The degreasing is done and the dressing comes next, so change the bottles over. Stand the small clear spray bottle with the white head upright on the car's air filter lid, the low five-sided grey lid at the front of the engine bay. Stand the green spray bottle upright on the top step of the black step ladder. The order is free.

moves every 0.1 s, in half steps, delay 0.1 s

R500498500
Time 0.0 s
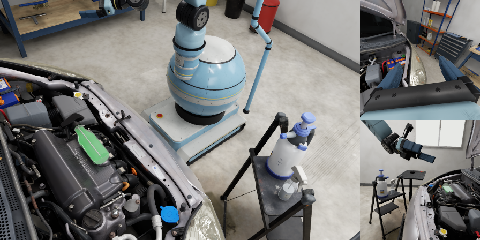C546 R413645543402520504496463593094e524557602

R509500490
R520502472
R533504452
R544508436500500498500
R559510428499502496500
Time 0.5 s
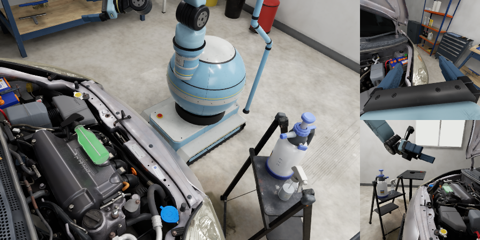C546 R421647532402521504496463593094e522558598

R568514422497502496500
R574514421497502494500
R579514426497502492500
R584514430496504490500
R586516431496504488500
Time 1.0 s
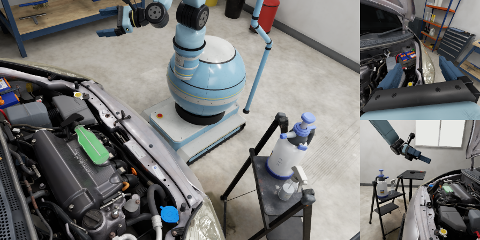C546 R442652511404527506497466594094e521560587

R589516435496504487500
R589516439496504487500
R592516440495504485500
R594518444493506483500
R597518448493504483500
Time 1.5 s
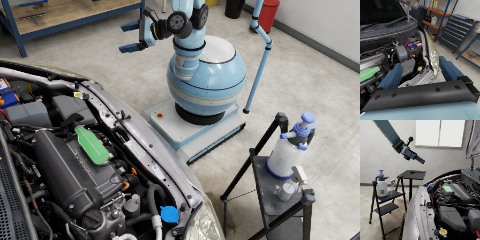C546 R466657495409541509496471596094e521562577

R599518447495500483500
R599518447495494483500
R599520447495490481500
R599520449495486481500
R601518451495482481500
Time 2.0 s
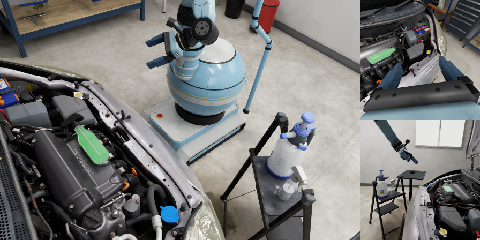C546 R493663480417556499484477596094e524565570

R601520451497478480500
R603522449499474480500
R603522451499472480500
R603522451501470480500
R603522451503468481500
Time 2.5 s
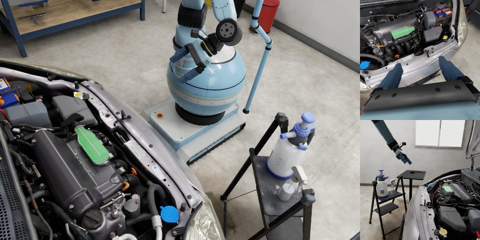C546 R521669467431570480457483589094e527566565

R604524453503468481500
R606524454503468481500
R604526453505468481500
R602526453507468481500
R604526455507468483500
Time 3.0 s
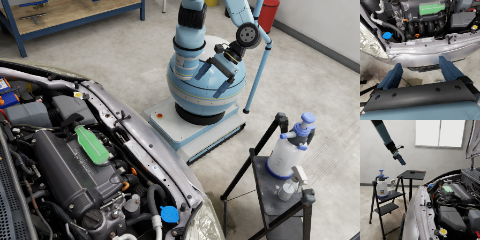C546 R546676455450580467433488573094e528570556

R606528454509468482500e495532444
R604530455512470484500e492538438
R600530455512470484500
R604530457512468484500
R600532457514468486500
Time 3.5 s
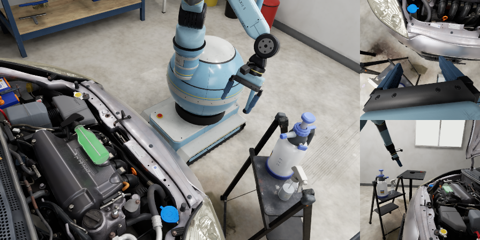C546 R577685441475590465412494547094e528581540

R600532457514468488500
R600534457515468490500
R601534459515470490500
R601536461515470492500
R599536462513468494500
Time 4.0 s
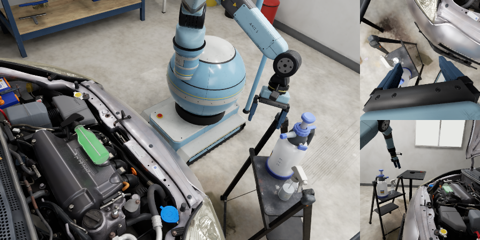C546 R604695430492596474402497520094e532599520

R597540462511470494500
R595540464511472494500
R596542466510476496500
R596546466508480499500
R594546470506484499500
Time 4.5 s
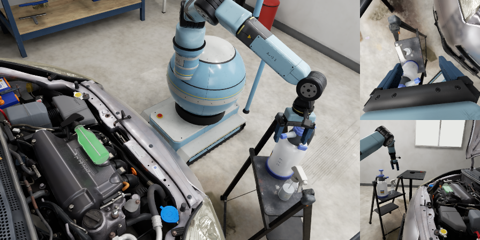C546 R627705421499598482400499498094e548621505

R587546474504488499500e574586472
R575544478502492498500
R564542483
R549534492500498500500
R538528496
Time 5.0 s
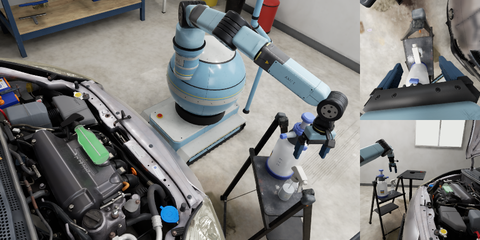C546 R646717416501599485400500491094e566640500

R522516496
R510504498
hold
hold
hold
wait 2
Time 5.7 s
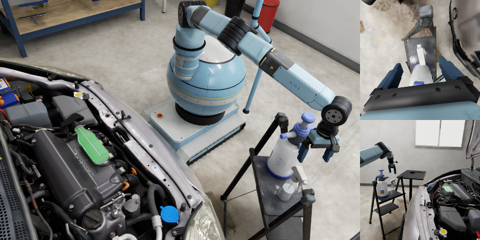C546 R648720415501599485400500491094e569643500

R500496502
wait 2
R500500502
R501514504498500500500
R499532506496500499500
R499552508490500500500
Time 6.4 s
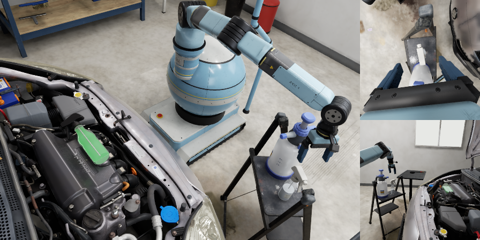C546 R649722416501599484400500491094e568643500

R497562507486500498500
R499568504486500498500
R496568501488500498500
R502562502
R500554498
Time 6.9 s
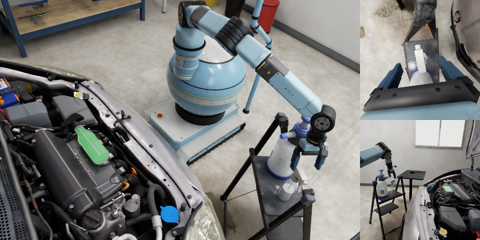C546 R648740417503596473400500491094e566645499

R501546496
R501538494e505534491
R501528496
R499522494
hold
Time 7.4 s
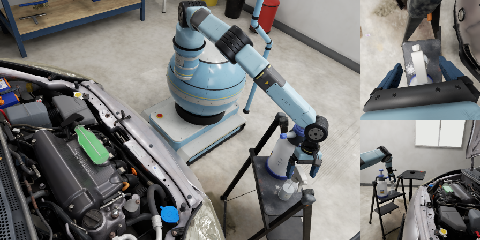C546 R648751415503596473400500491094e568652497

R502504500
hold
hold
R500496500500500500460
R500496500500500500460
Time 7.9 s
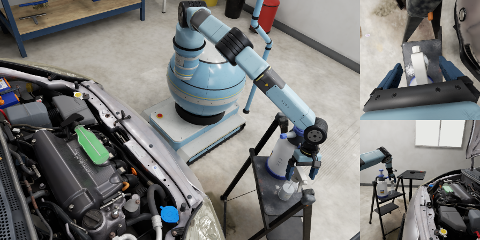C546 R648752415503596473400500491094e568653497

R500498502500500500460
R500498502500500500460
R500498500500500500460
R500496500500500500460
R500498500500500500460
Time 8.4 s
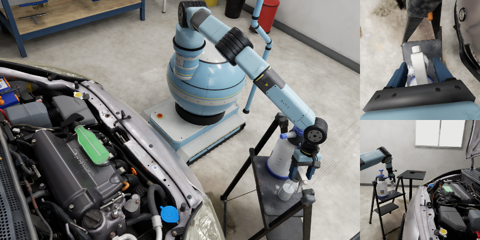C546 R648752415503596473400500491056e568652497

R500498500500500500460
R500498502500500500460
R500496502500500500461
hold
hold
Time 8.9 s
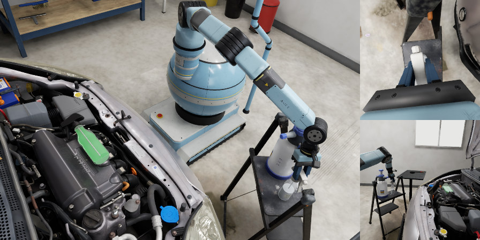C546 R648752415503596473400500491028e568652497

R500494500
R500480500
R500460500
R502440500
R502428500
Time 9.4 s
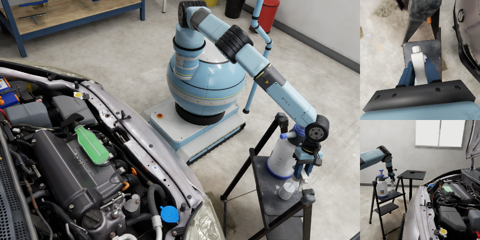C546 R648743415503596473400501491030e567648498

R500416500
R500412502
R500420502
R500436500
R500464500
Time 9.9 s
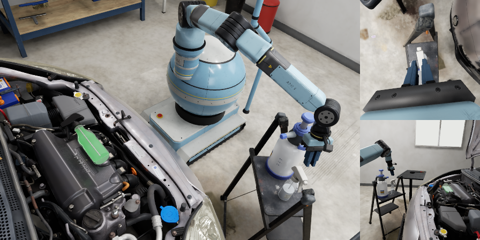C546 R648725415503596473400500491005e565638501

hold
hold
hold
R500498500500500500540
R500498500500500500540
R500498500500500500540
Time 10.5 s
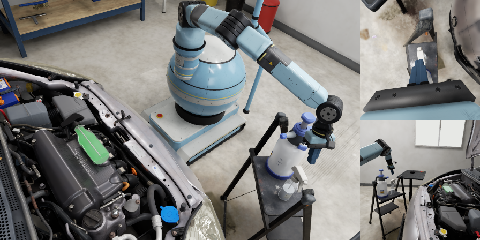C546 R648723415503596473400500491008e565637501

R500498502500500500540
R500496502500500500540
R500496500500500500540
R502498500500500500535
hold
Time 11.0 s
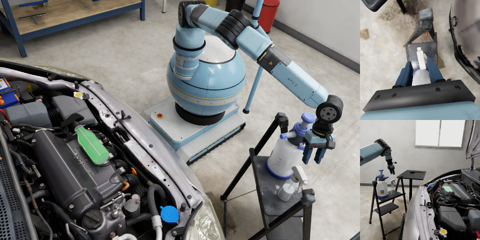C546 R648723415503596473400501491049e565637501

hold
hold
R500500500
R499516504
R499536508
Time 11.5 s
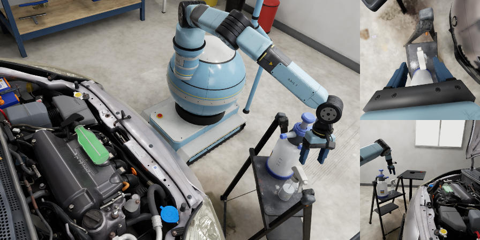C546 R648725415503596473400501491066e566638501

R499556508
R499568506
R500572502498502500500
R502568500
R501556496
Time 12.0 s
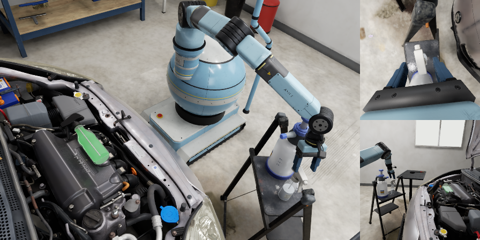C546 R648742416502596472400500492066e567645499

R501548494
R501534494
R501526496
R502512498
R502504500
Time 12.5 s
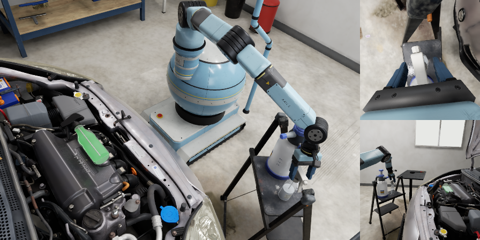C546 R648752415502596472400500492066e569651498

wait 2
R500498500500500500460
R500498500500500500460
R500496500500500500460
R500496500500500500460
R500498502500500500460
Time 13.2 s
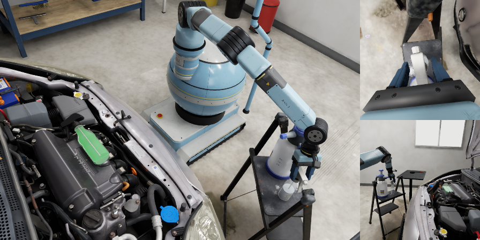C546 R648752415502596472400500492048e569651498

R500498502500500500460
R500498500500500500465
hold
R500494500
R500482500
